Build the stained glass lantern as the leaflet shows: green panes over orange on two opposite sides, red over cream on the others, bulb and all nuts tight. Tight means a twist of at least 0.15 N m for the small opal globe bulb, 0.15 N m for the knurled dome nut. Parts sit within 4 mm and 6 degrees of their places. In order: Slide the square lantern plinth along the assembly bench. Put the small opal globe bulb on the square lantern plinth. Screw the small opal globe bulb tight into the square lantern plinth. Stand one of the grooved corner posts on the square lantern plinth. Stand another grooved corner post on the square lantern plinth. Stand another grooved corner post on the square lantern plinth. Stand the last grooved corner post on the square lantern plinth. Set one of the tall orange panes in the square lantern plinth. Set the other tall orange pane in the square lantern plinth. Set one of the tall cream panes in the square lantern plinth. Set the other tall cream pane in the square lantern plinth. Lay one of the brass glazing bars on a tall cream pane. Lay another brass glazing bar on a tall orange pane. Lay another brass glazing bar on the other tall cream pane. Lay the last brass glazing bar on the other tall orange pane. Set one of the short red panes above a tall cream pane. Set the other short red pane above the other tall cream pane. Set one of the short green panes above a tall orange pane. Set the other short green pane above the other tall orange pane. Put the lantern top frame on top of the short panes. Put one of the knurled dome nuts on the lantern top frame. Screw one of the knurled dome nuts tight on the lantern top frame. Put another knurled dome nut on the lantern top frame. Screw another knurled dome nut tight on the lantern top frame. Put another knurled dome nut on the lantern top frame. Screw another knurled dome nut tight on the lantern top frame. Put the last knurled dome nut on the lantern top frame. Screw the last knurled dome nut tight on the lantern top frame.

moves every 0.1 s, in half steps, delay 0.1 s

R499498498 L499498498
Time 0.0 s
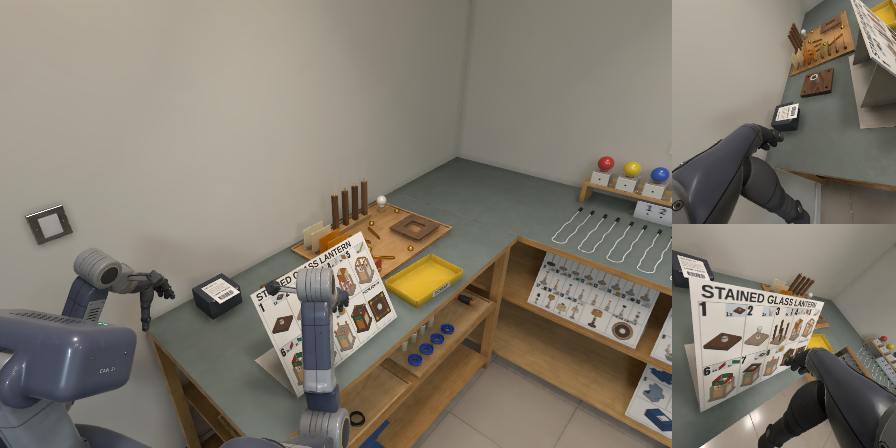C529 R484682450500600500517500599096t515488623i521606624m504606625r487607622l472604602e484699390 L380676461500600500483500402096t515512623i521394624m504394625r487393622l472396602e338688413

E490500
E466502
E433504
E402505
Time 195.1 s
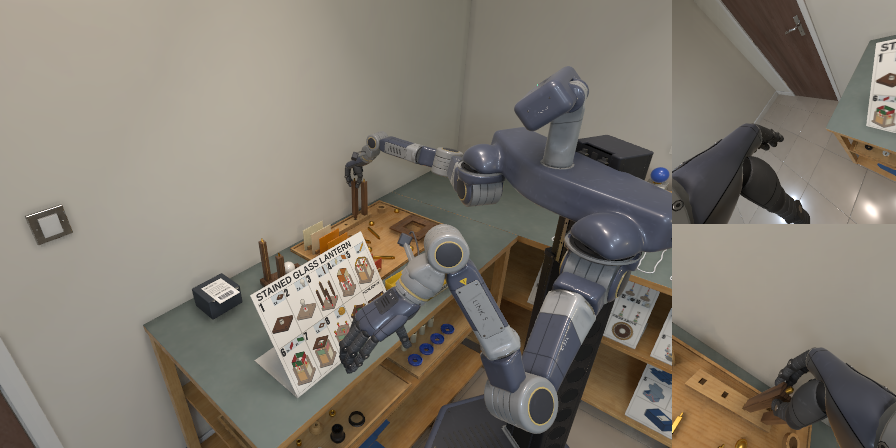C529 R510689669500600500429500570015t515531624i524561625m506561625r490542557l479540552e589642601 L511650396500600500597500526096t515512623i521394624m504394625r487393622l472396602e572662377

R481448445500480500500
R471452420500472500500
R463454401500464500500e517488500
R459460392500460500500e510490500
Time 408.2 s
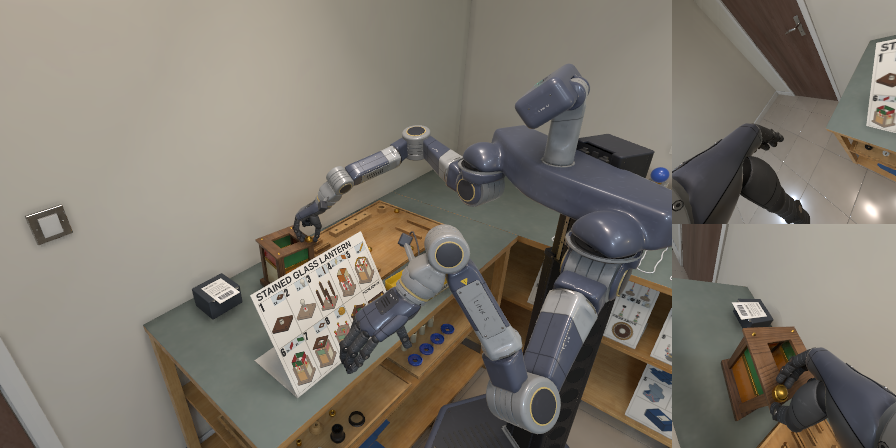C529 R468688559501600500402501519028t515526624i524568626m506568625r490540562l478540556e560622593 L511650396500600500597500526096t515512623i521394624m504394625r487393622l472396602e573661377

R502498499499428503500r500500502l500500502
R502498499500428500500r500500502
R503498501500430500500
R502500499500432500500r500500501l501500501
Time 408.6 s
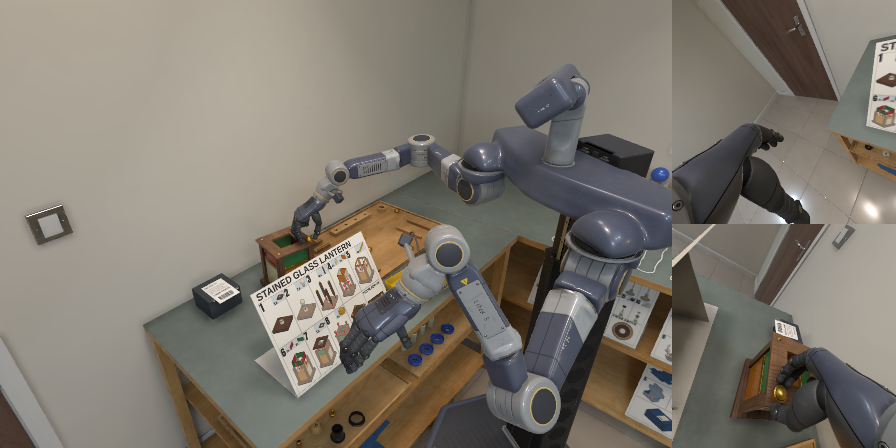C529 R468687560500600500406501465028t515526624i524568626m506568625r490540565l478540558e565630596 L511650396500600500597500526096t515512623i521394624m504394625r487393622l472396602e573661377

R502500499500440500500t500505500i500494500m501496500e476536487
R503498498500458500500
R503496498501480502500t500505500i500494500m500496500
R503498498501496502500t500501499i500498499m499500500
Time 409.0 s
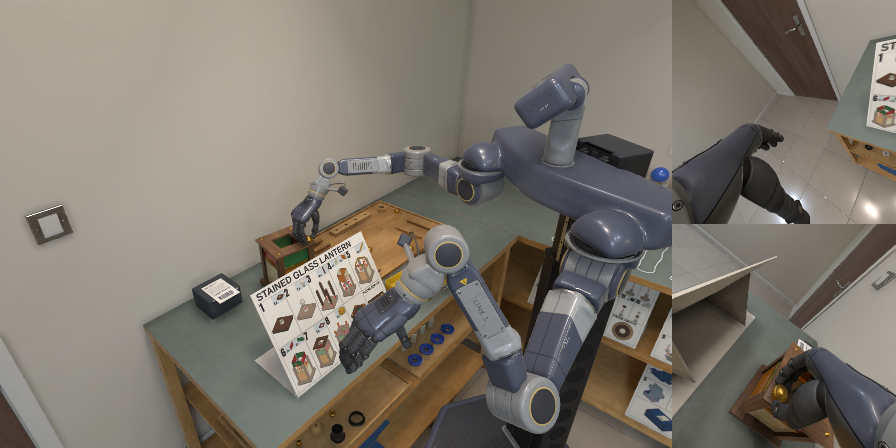C529 R468688560500600500426500433021t515529625i524564626m507565625r490540566l479540559e562638594 L511650396500600500597500526096t515512623i521394624m504394625r487393622l472396602e573661377

R504498499500510500500t501506498i499497498m500499499r500500499l500500499
R503498501500526500500t501508498i499496499m500498499r500500497l500500497
R502498499500542500500e513472508
R502498499500558500500r500500497
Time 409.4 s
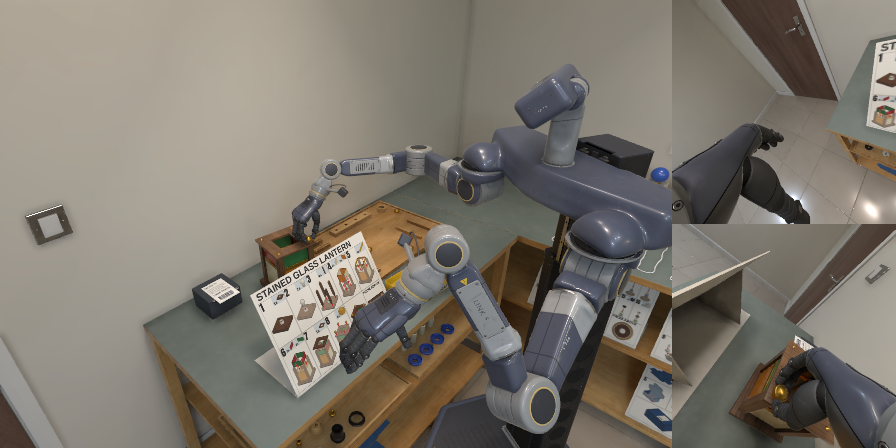C529 R468688560500600500418500443019t515530624i524563625m506565625r490540564l479540557e563637595 L511650396500600500597500526096t515512623i521394624m504394625r487393622l472396602e573661377

R503498501500568500500t501508498i500495498m500496499r500500497l501501498
R503498501500572500500l501501498
R502498499500572500500t502510498i499494499m500495499r500500497l501501498e488462494
R501498497500570500500t502511498i499494499l500500498
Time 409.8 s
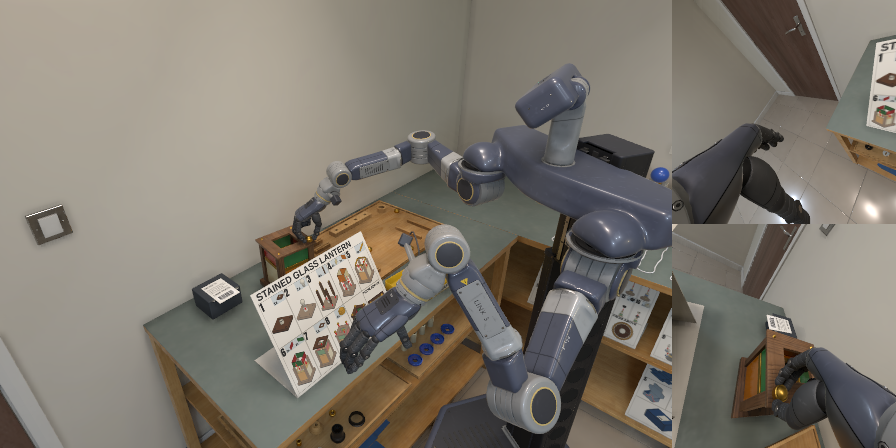C529 R468688560501600500400501490018t514530624i524563625m506564625r490540561l479540555e565627596 L511650396500600500597500526096t515512623i521394624m504394625r487393622l472396602e573661377

R502498499500568500500t503511497r500501497l500500498
R502498499501568502500l500500498
R502498499500570500500r500501498
R502498499500576500500
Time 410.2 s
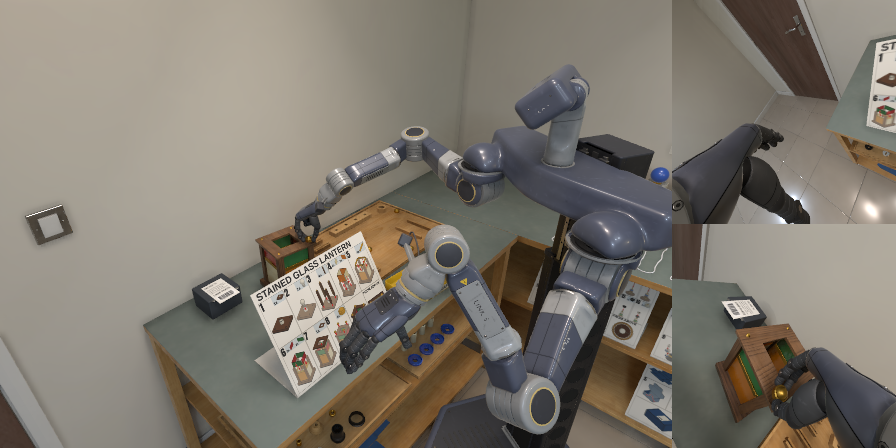C529 R468688560500600500409500541018t515530624i524562626m506564625r490541558l479541552e559622593 L511650396500600500597500526096t515512623i521394624m504394625r487393622l472396602e572662377

R502498499500582500500r499501499l500501499e434496458
R502498499500590500500
R502498499500594500500e423508439
R503498498500582500500e439498443
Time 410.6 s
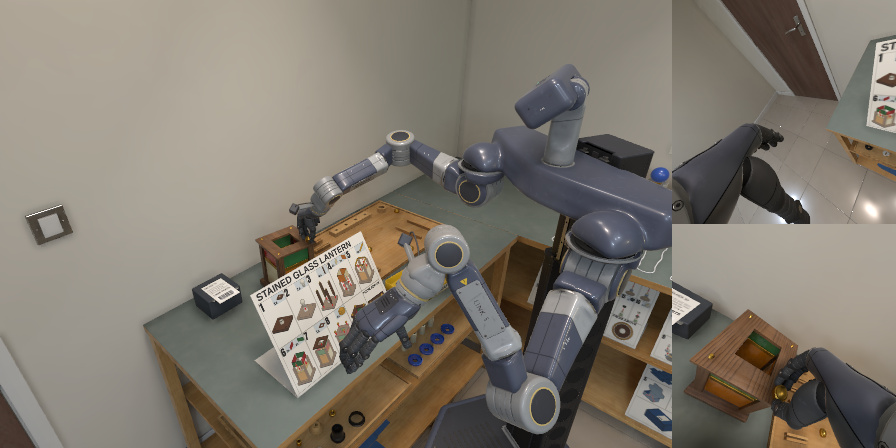C529 R468688560500600500444500583018t515530624i524562626m506564625r490542557l478542551e546622584 L511650396500600500597500526096t515512623i521394624m504394625r487393622l472396602e573661377

R504498499499564498500
R504498499499544498500
R504498499502526499500i498494498m500495498r500501499
hold
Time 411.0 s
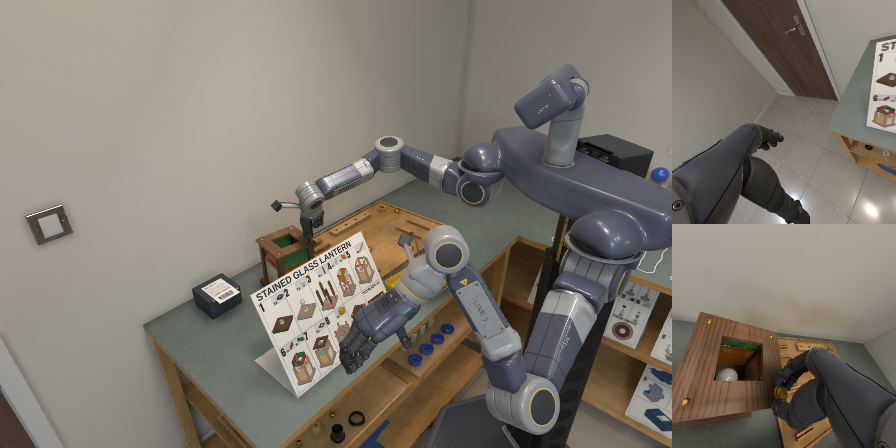C529 R468688560500600500493500600018t515530624i524562626m506564625r490542557l478542551e536623575 L511650396500600500597500526096t515512623i521394624m504394625r487393622l472396602e573662377

R503498498500502500500
hold
hold
R503498501500494500500t502508498i499495499m500497499
R503498501500486500500t501503500i500498500m500499500e506490505
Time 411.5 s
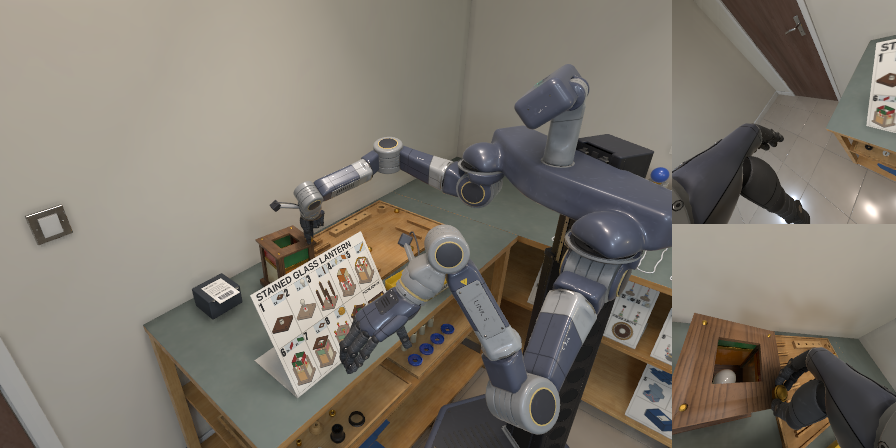C529 R468688560500600500495500600018t515530624i524563626m507564625r490543556l478542551e535624573 L511650396500600500597500526096t515512623i521394624m504394625r487393622l472396602e573661377

R503498501500470500500t500499500i500501500m500501500
R502498499500450500500t499498500i500502500m500502500
R500498500498426501500t499497500i500503500m500504500e549488546
R501498502497408499500t499497500i500503500
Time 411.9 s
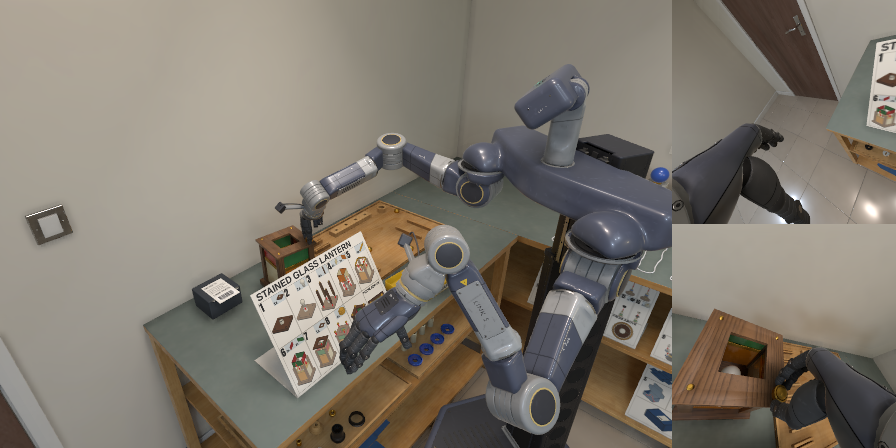C529 R468688560500600500472500596021t516528625i524564626m507565625r490543556l478542551e539621578 L511650396500600500597500526096t515512623i521394624m504394625r487393622l472396602e573661377

R504498499500402500500e572492555
R503498498500404500500
R502498499498410501500i500502500r500500503l500499503e565512540
R502498499498418501500r500499504
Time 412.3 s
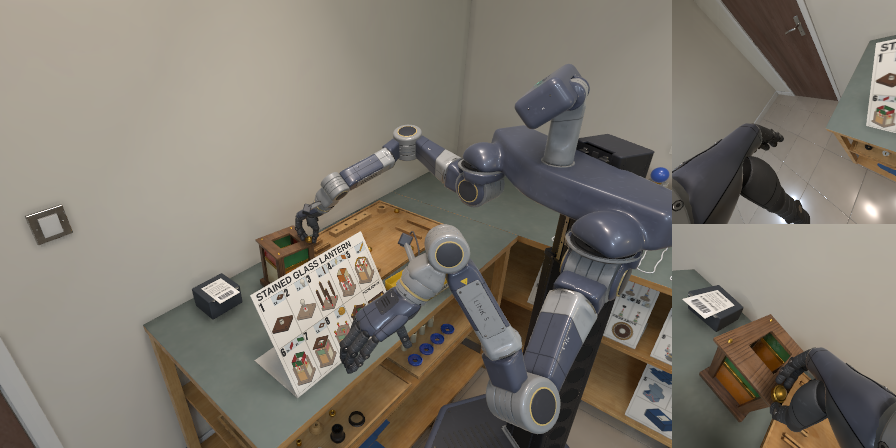C529 R468688560501600500421500562027t515526625i524567626m507568625r490543556l478542551e554620590 L511650396500600500597500526096t515512623i521394624m504394625r487393622l472396602e573661377

R502498499498424501500r500498507l501498506e539520521
R502498499498426501500l501499504
R502498499498426501500r500501503l500500503
R503498501498428501500r500500502l500500502
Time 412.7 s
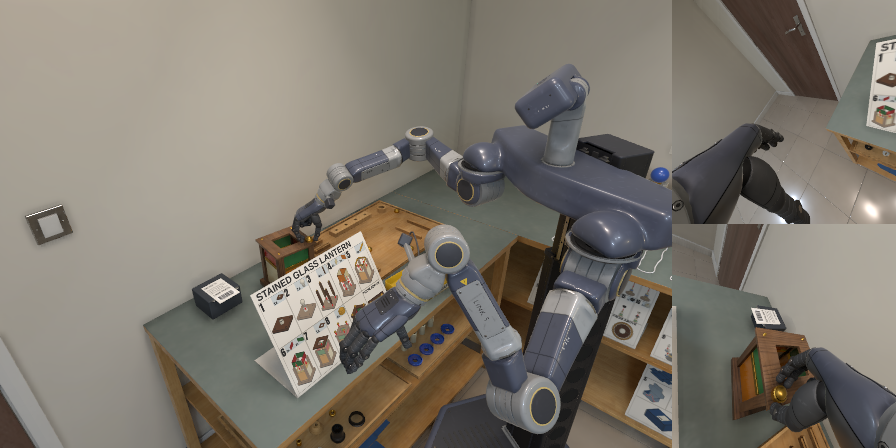C529 R468688559501600501400501505028t515525625i524569626m507568625r490541562l479540556e564624595 L511650396500600500597500526096t515512623i521394624m504394625r487393622l472396602e573661377

R503498501499430503500r500500502
R502498499501432502500r500499502e482546491
R502500499500440500500t500506500i500493500m500495500r500499502l500499501
R502498499500458500500
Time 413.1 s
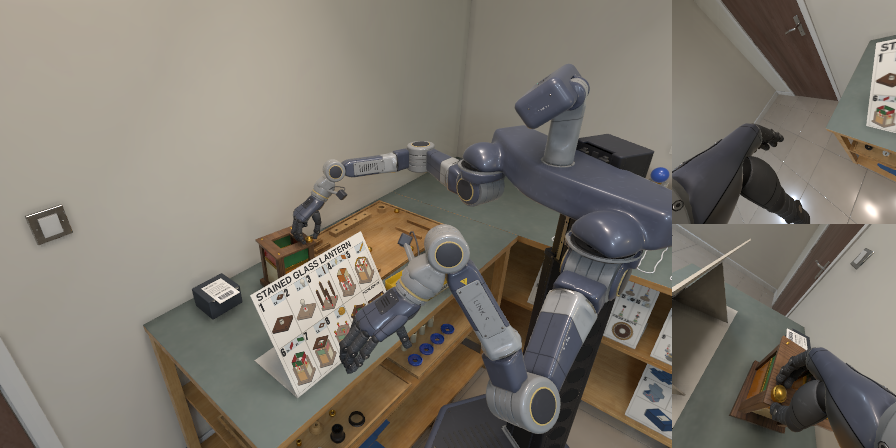C529 R468687560500600500415500447028t515525625i524569626m507568625r490541565l478540559e564635595 L511650396500600500597500526096t515512623i521394624m504394625r487393622l472396602e573661377

R503498498501478502500m500495500
R503498498501496502500t500504499i499497499m500499499
R503498501500512500500t501508497i499496498m500498498r500500497l501501498e501490502
R503498501500526500500t501510497i499495498m500497498
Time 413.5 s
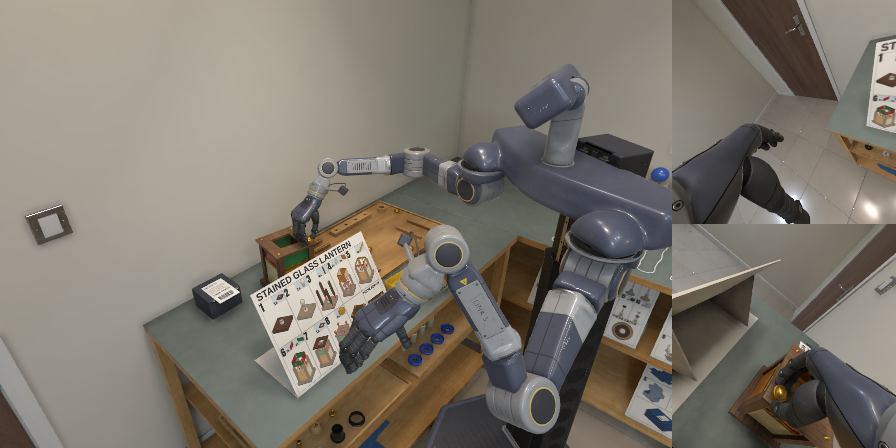C529 R468688559500600500427500431020t515529625i524563626m507564626r490540566l478539559e561639594 L511650396500600500597500526096t515512623i521394624m504394625r487393622l472396602e573661377

R502498499500540500500t501511497i499494498r500500497l501501497
R503498498500558500500m499496499r500500497e517456510
R503496498500570500500t502511497r500500497l501500498
R503496498500572500500i499494498r500500497l500500498
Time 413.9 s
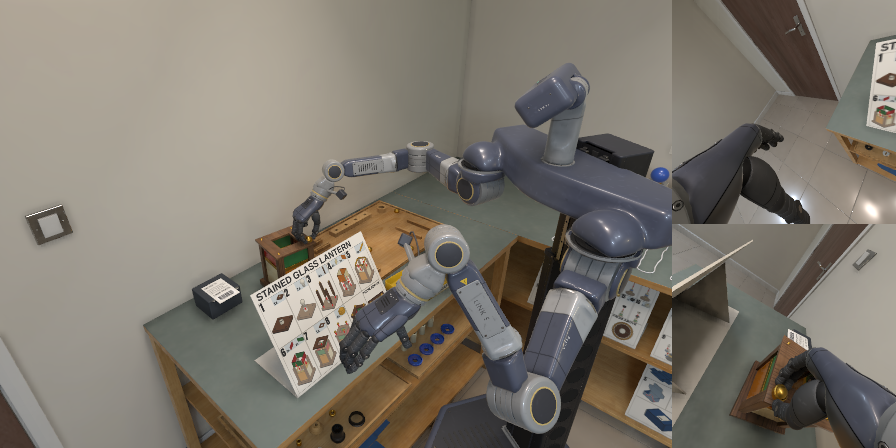C529 R468688560500600500410500457018t514530624i524563625m506564625r490540563l479540556e565633596 L511650396500600500597500526096t515512623i521394624m504394625r487393622l472396602e573662377

R502496499500570500500r500500497l500500498e485472493
R502496499500568500500l500500498
R502496499501568502500r500501497l500501498
R502496499501568502500
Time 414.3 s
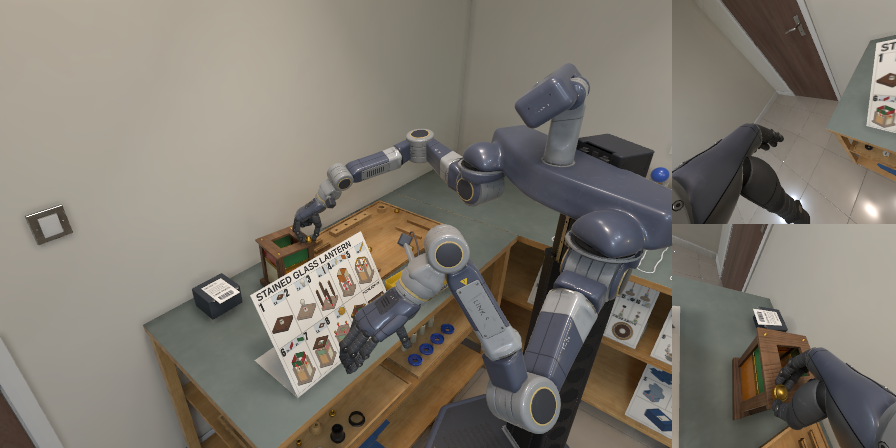C529 R468688560501600500400501508018t514531624i524563625m506563625r490540559l479540554e563624595 L511650396500600500597500526096t515512623i521394624m504394625r487393622l472396602e573661377

R502496499500570500500
R502496499500576500500t503510497i499493498r500501499l500501498e443490467
R502498499500584500500
R502498499500592500500e422502444
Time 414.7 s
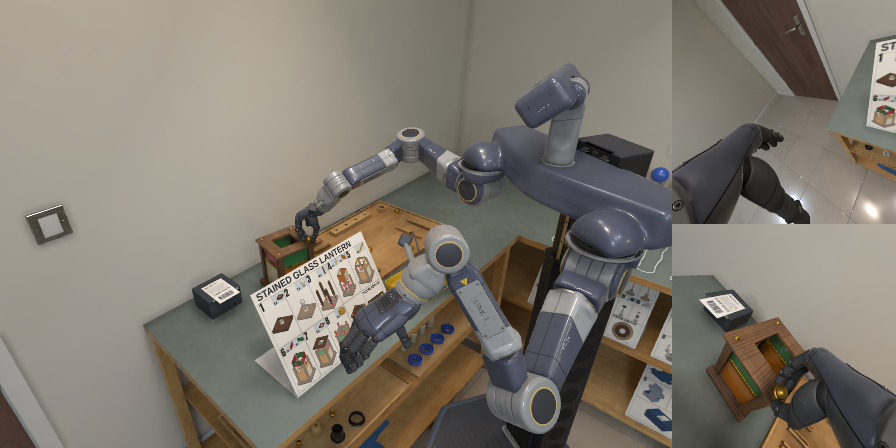C529 R468688560500600500419500558018t514531624i524563625m506563625r490541557l478541552e554622590 L511650396500600500597500526096t515512623i521394624m504394625r487393622l472396602e573661377

R502498499500594500500r499501499e422502437
R503496498499584498500e433498439
R504496499499568498500
R504496499502546499500
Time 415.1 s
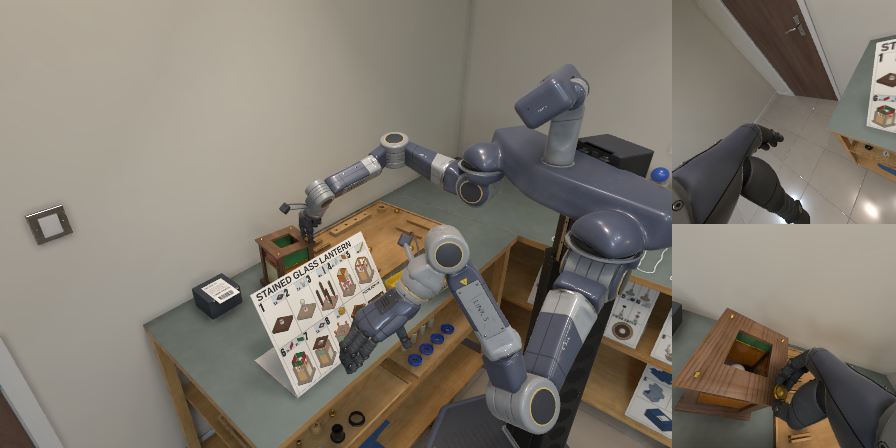C529 R468688560500600500472500596018t514530624i524563625m506563625r490542556l478542551e540622578 L511650396500600500597500526096t515512623i521394624m504394625r487393622l472396602e573661377

R504498499502526499500
R504498499500512500500
hold
R502498499
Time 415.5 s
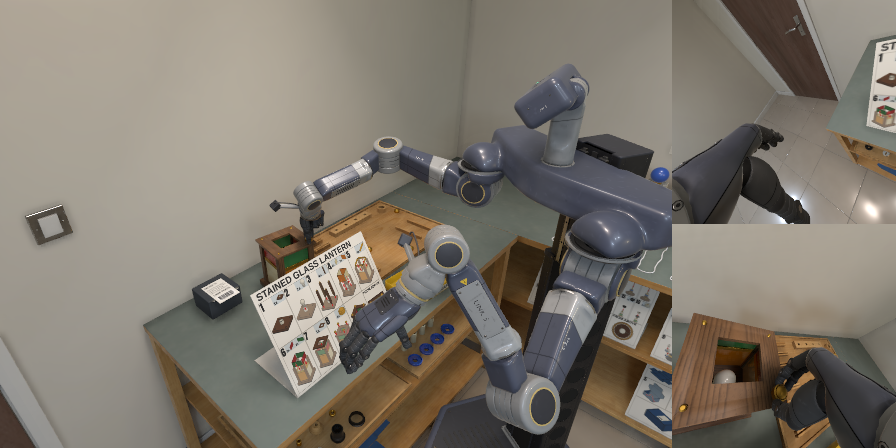C529 R468688560500600500496500600018t514530624i524563625m506563625r490542556l478542551e535623573 L511650396500600500597500526096t515512623i521394624m504394625r487393622l472396602e573661377

hold
Rt502509498i499495499r500501500
R502498499500496500500t501503500i499498500m500499500
R503498501500488500500t500499500i500501500m500501500r500499500
R503498501500472500500t500498500i500502500m500502500r500499500e516488516
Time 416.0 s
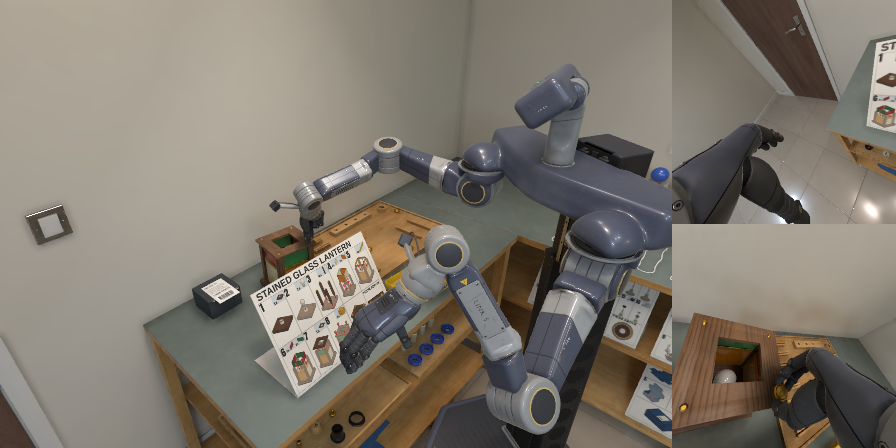C529 R468688559500600500495500600018t514530624i524563626m506563625r490543556l478542551e535623573 L511650396500600500597500526096t515512623i521394624m504394625r487393622l472396602e573661377

R503496501500452500500t500497500i500503500m500504500
R503498501500428500500
R502498499497408499500e562490554
R502498499497402499500i500502500r500499502l501498502
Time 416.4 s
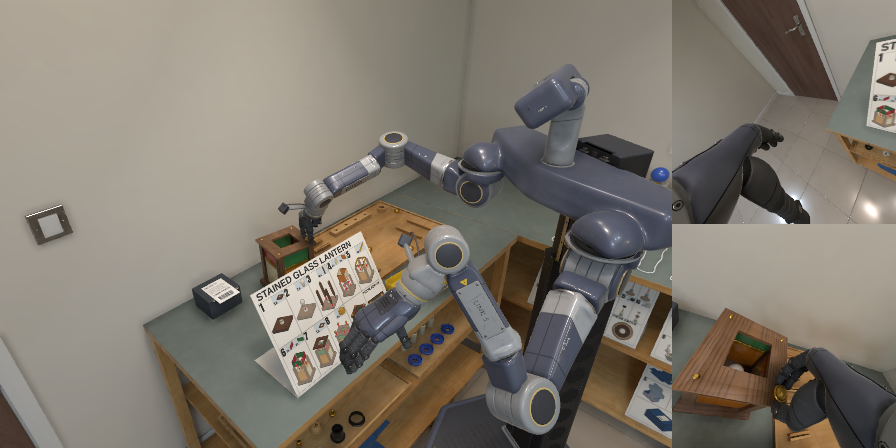C529 R468688560500600500460500592025t514527624i524566626m506567625r490542556l478542551e542621580 L511650396500600500597500526096t515512623i521394624m504394625r487393622l472396602e573661377

R504498499498402501500r500499506l501498505e570500549
R503498498499410503500t501499500l500499504
R502498499499418503500m501501500l500499503
R502500499498424501500r500500502l500500502e539520521
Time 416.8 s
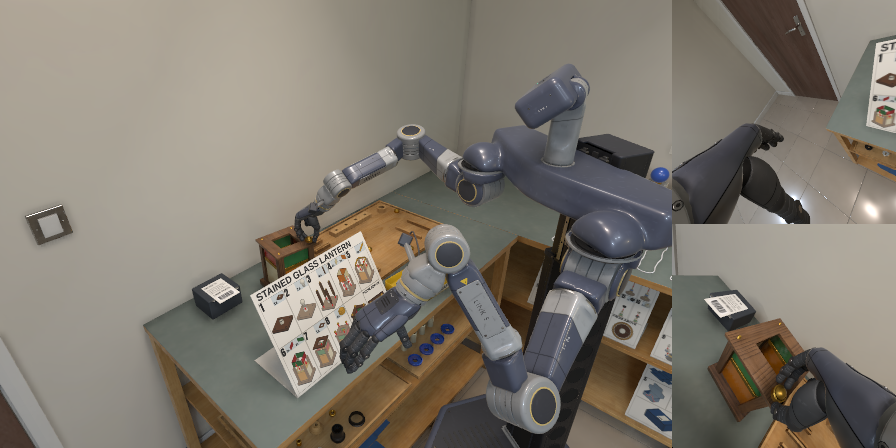C529 R468687560501600500409501542026t514526624i524568626m506567625r490541561l479540555e557620592 L511650396500600500597500526096t515512623i521394624m504394625r487393622l472396602e573661377

R502498499498428501500r500500502
R502498499498428501500r500500502l501500502
R503498501500430500500r500500502
R503498501500430500500r500500502l500500502
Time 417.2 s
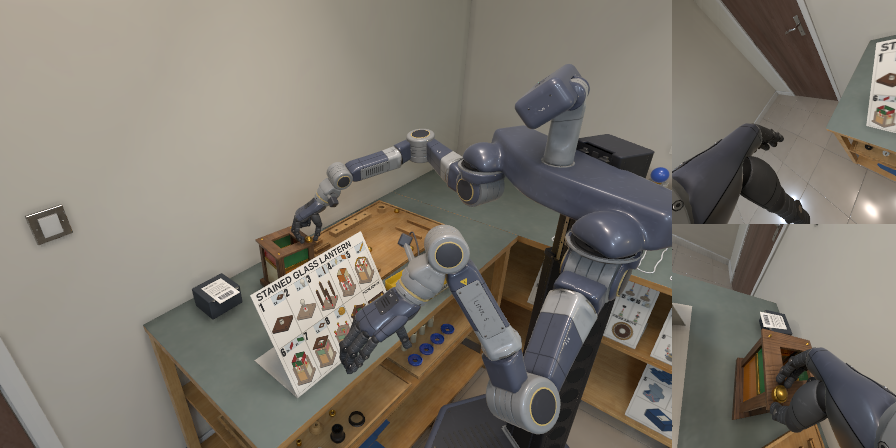C529 R468688559501600500401501487028t515526624i524568626m507568625r490541564l478539557e565627596 L511650396500600500597500526096t515512623i521394624m504394625r487393622l472396602e573662377

R502498499500432500500l500500502
R502500499498436501500t500504500i500494499m500496500e474538487
R503500498501454502500
R503498498501474502500t500504500i500495500m500496500
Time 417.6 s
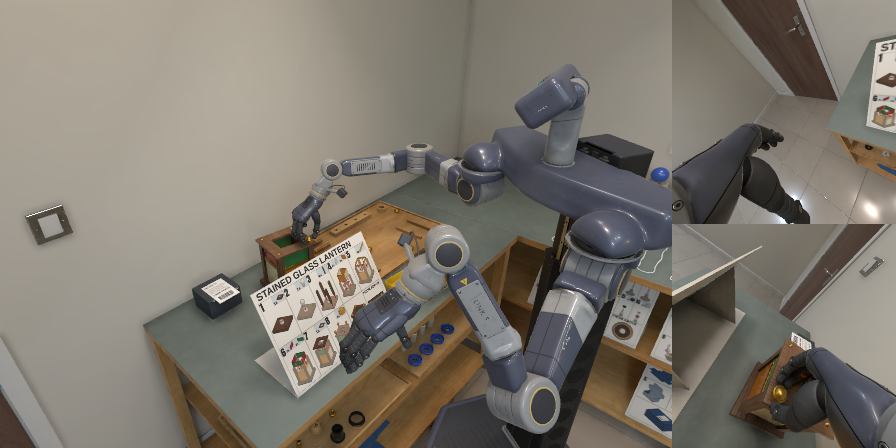C529 R468688560501600500420500440026t515526624i524567626m507568625r490541565l478539559e562637595 L511650396500600500597500526096t515512623i521394624m504394625r487393622l472396602e573661377

Rt500501500i499500500m499500500
R502498499500506500500t500505499i499499500m500499500r500500499l500500499
R502498499500522500500t500507498i499497499m500498499r500500497l501500497
R503498501500536500500t500504499i500498499m500499499
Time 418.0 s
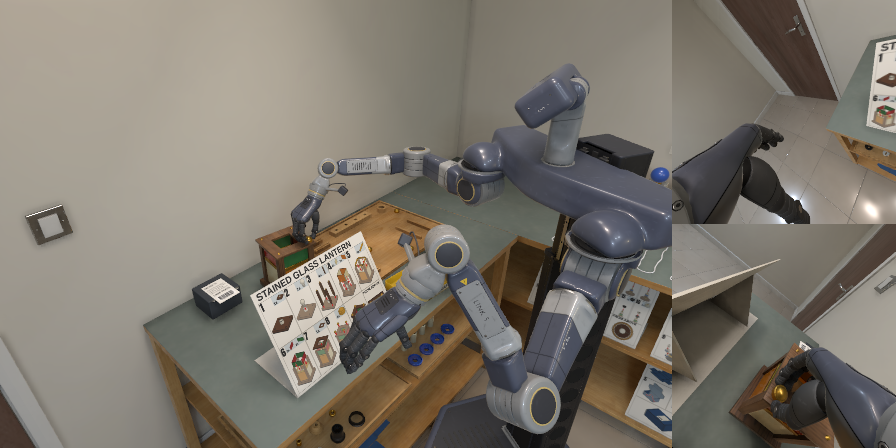C529 R468688559500600500426500433021t515529624i524564625m506565625r490541565l478539559e561638594 L511650396500600500597500526096t515512623i521394624m504394625r487393622l472396602e573661377

R503498501500554500500t501504499i500497499m500498499r500500497e517460510
R502496499503568501500t502506499m500497499r500500497l500500498
R503496498501570502500l500500498
R503498498498570501500t502507498i499497499r500500497l500501498e495462496
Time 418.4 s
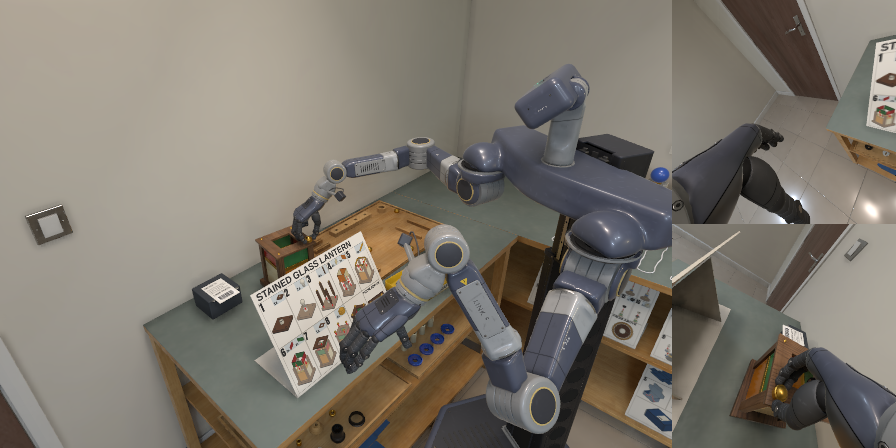C529 R468688560501600500409501460019t514530624i524563625m506565625r490541562l479539556e565630596 L511650396500600500597500526096t515512623i521394624m504394625r487393622l472396602e573662377

R502498499500570500500t502508498i499496499m500497499r500501497l501501498e479482490
R502498499500568500500t502506498l501501498
R502498499500568500500t502507498r500501498l500501498
R502496499500570500500t502508498i499495499m499496499r500501498e453482474
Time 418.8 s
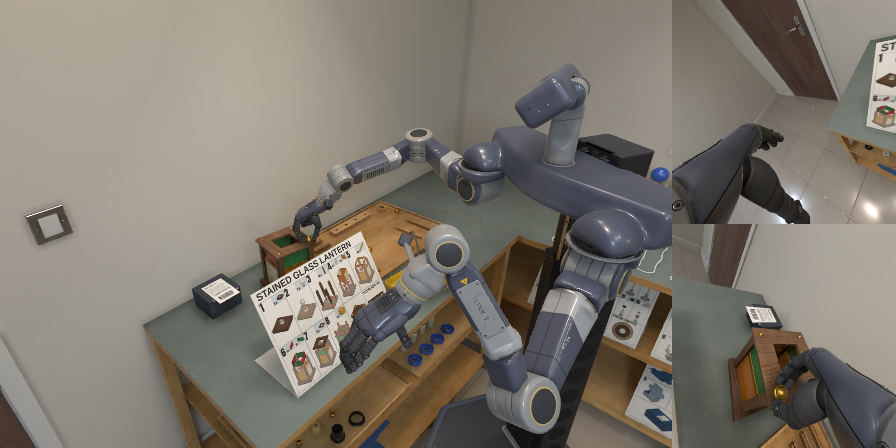C529 R468688560500600500401500517019t515530624i524564625m507564625r490541558l479540553e562624595 L511650396500600500597500526096t515512623i521394624m504394625r487393622l472396602e573661377

R502496499500574500500l500501499
R502498499500582500500t502510498i499494499m500495499l500501499
R502498499500590500500i499494498r499501499e426502449
R502498499500594500500
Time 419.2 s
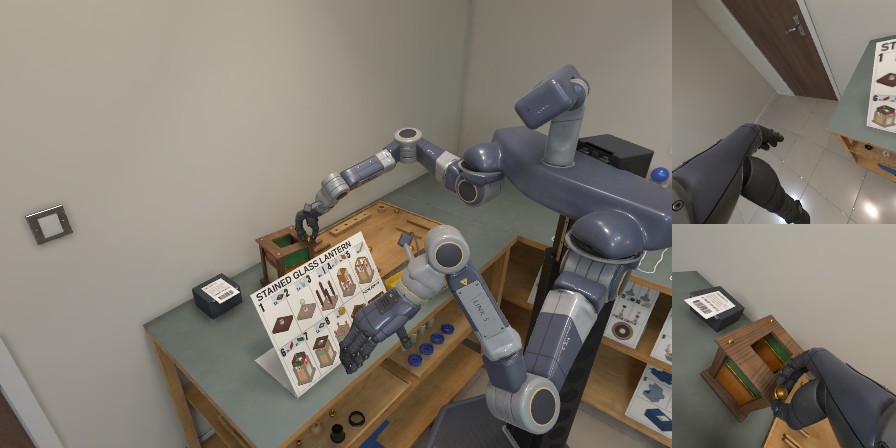C529 R468688560500600500426500567018t515530624i524563625m506564625r490542557l478542551e551622588 L511650396500600500597500526096t515512623i521394624m504394625r487393622l472396602e573662377

R503498498500588500500e431500439
R503498498499574498500
R504498499501552497500e462504459
R504498499502532499500t502509498i499495499
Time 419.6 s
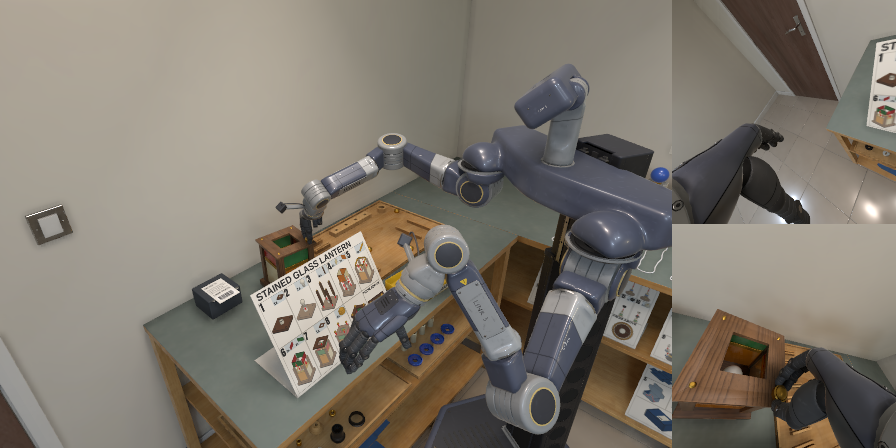C529 R468688560500600500481500598018t515530624i524563625m506563625r489543556l478542551e538623576 L511650396500600500597500526096t515512623i521394624m504394625r487393622l472396602e573661377

R504498499500516500500t502508498i499496499m500497499
R503498498
hold
hold
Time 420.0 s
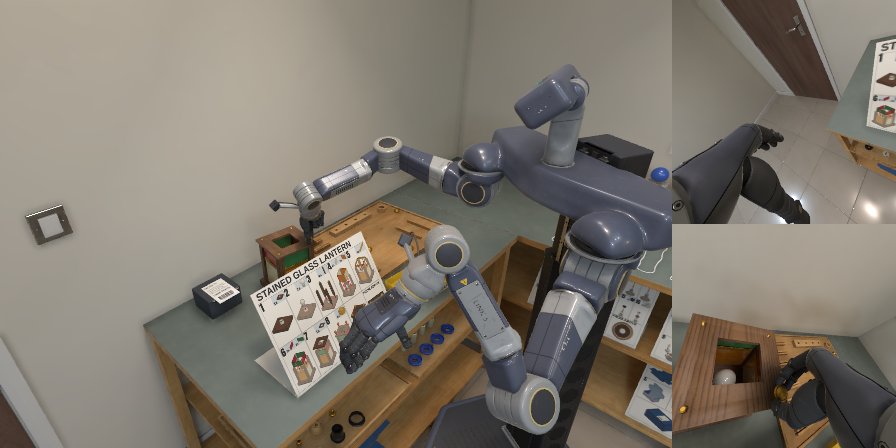C529 R468688559500600500497500600018t515530624i524563625m507563625r489543556l478542551e535623573 L511650396500600500597500526096t515512623i521394624m504394625r487393622l472396602e573661377

R503498501500494500500t501505499i500497499m500498499
R503498501501486502500t500502500i500499500m500499500
R503498501501470502500t500499500i500501500m500501500
R502498499500450500500t500498500i500502500m500503500e525486526
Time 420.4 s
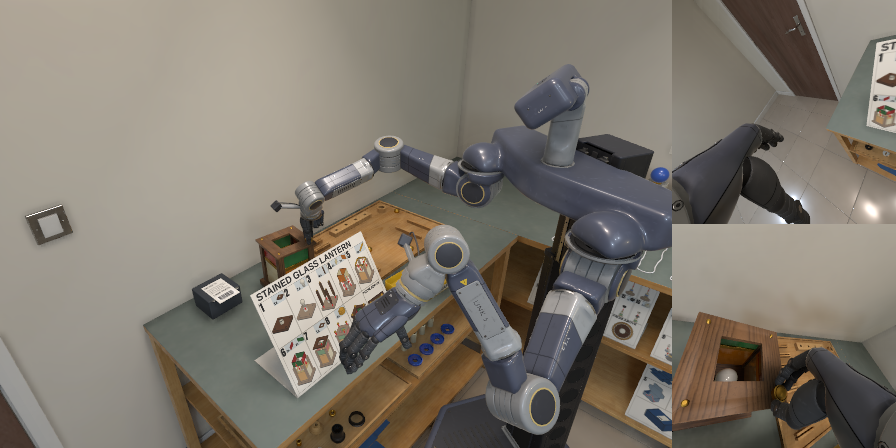C529 R468688560500600500489500599020t515529625i524563625m507564625r489543556l478542551e536623574 L511650396500600500597500526096t515512623i521394624m504394625r487393622l472396602e573661377

R501498502500426500500t500497500i500504500m500504500
R503498501500406500500t500497500e566486557
R504498499498400501500m500502500
R503498498498402501500r500499502l500499501e574504551
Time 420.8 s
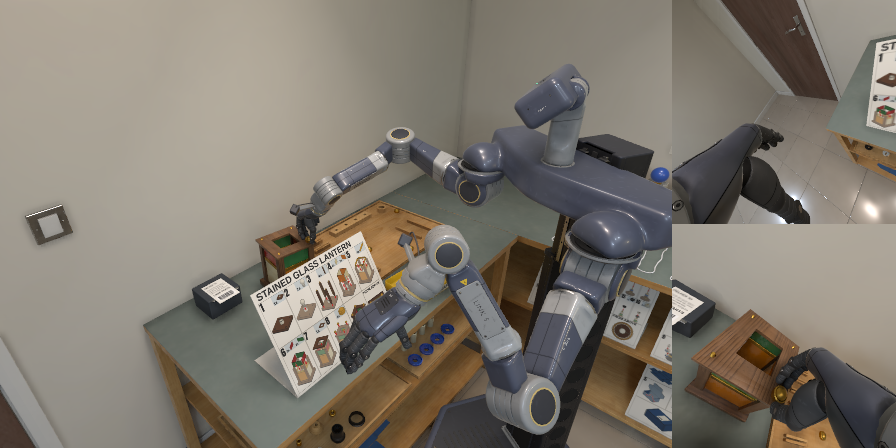C529 R468688560501600500434500575027t515526625i524567625m507568625r489543556l478542551e546620584 L511650396500600500597500526096t515512623i521394624m504394625r487393622l472396602e573661377

R502498499500410500500i500501500r500499504l501498505
R502498499500418500500l500499503e552512530
R502498499498424501500r500499506l501499505
R500498500498426501500l500499504
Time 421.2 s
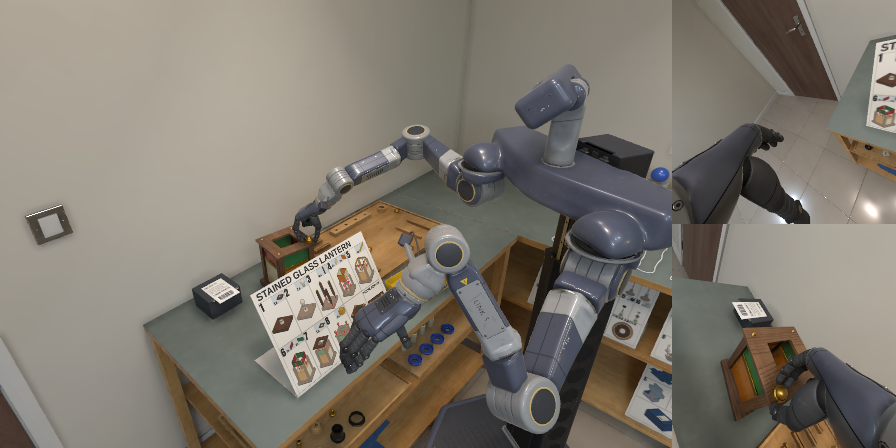C529 R468688559501600501402501519028t515525625i524568626m507568625r490542560l478540555e560621593 L511650396500600500597500526096t515512623i521394624m504394625r487393622l472396602e573661377

R500498500498428501500r500499504
R502498499498430501500
R503498501498430501500r500500502l501500501
R503498501500432500500l501500501e482546491
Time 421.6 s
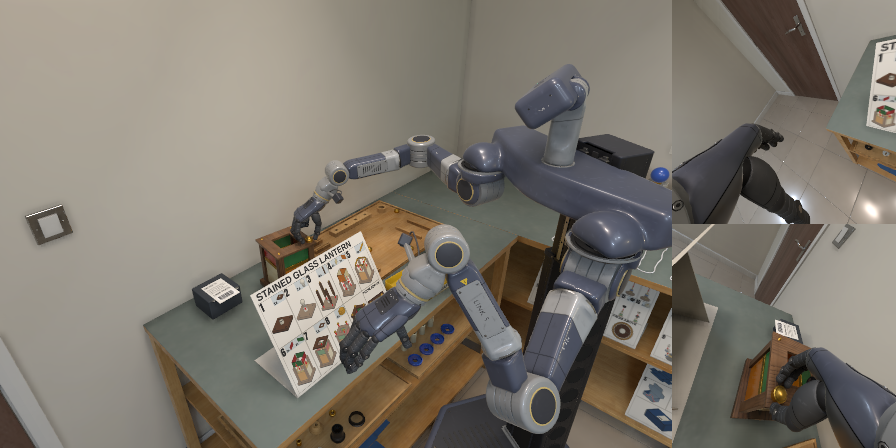C529 R468688559501600500406501466028t515525625i524568626m507568625r490540565l478539558e565630596 L511650396500600500597500526096t515512623i521394624m504394625r487393622l472396602e573662377

R503498498501438502500t500506500i500494500m500495500
R502498496501456502500
R503498498500474500500t500506500m500495500
R503498498500492500500t500504499i499498499m500499499
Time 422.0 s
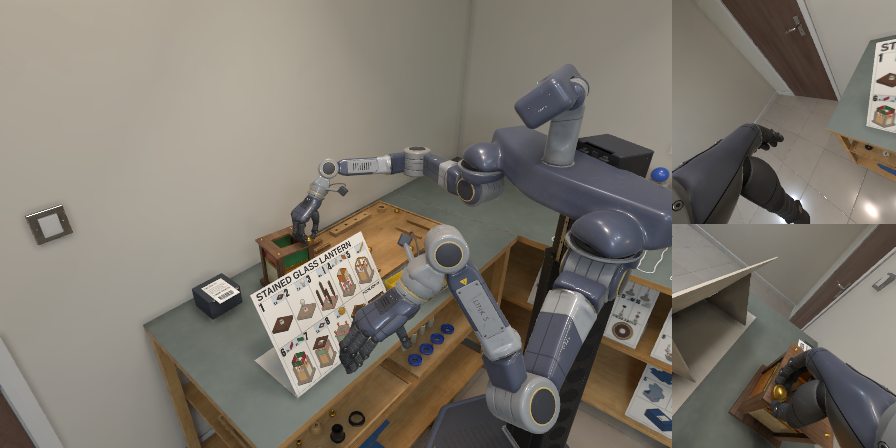C529 R468688560500600500425500434021t515528625i524564626m507565625r490541566l479539559e561638594 L511650396500600500597500526096t515512623i521394624m504394625r487393622l472396602e573661377

R503498501500508500500t500508498i499497499m500498499r500500498l500500498e501490502
R503498501500524500500t501512496i499495498m500496498r500500497
R502498499500538500500l501500497
R502498499500554500500t501511497i499493498m499494498r500500497
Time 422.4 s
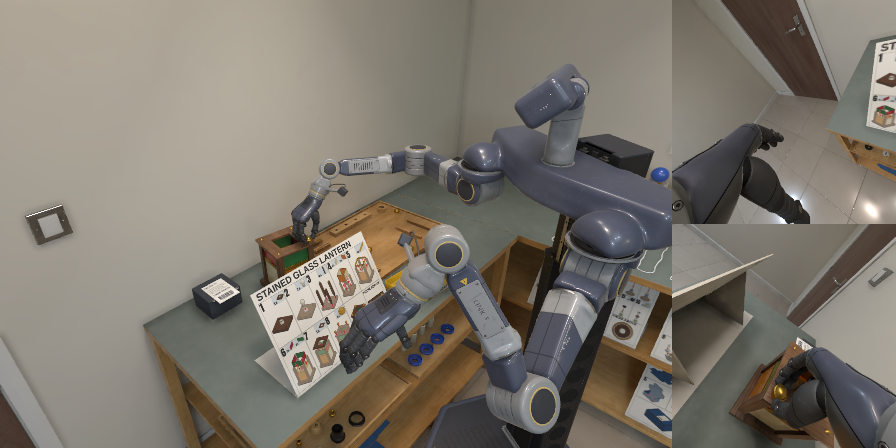C529 R468688560500600500422500437019t515530624i524564625m507564625r490541564l479539558e562637595 L511650396500600500597500526096t515512623i521394624m504394625r487393622l472396602e573661377

R502498499501568502500r500500497l501501498e512446506
R503498498501572502500l500500498
R503498498500572500500i499494499r500500497l500500498e492460496
R501498497500570500500
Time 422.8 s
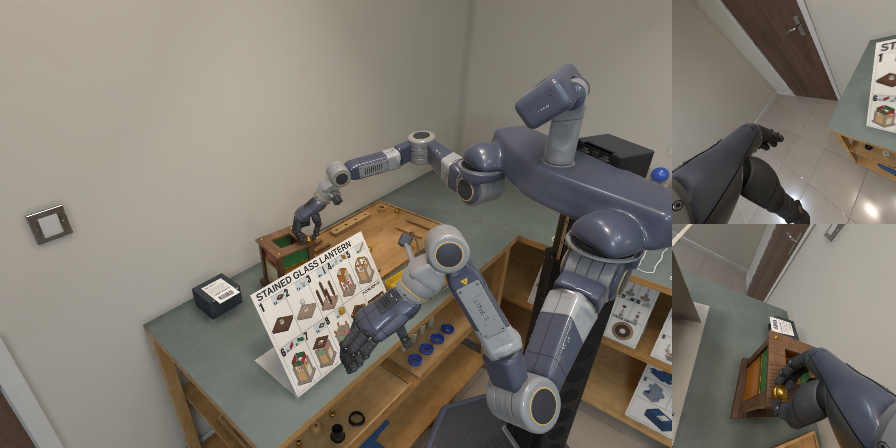C529 R468688560500600500401500486018t514530624i524563625m506563625r490540561l479540555e565627596 L511650396500600500597500526096t515512623i521394624m504394625r487393622l472396602e573661377

R502498499500570500500r500501497l500501498
R502498499500570500500
R502498499500570500500
R502498499500576500500t503512497r500501498l500501498
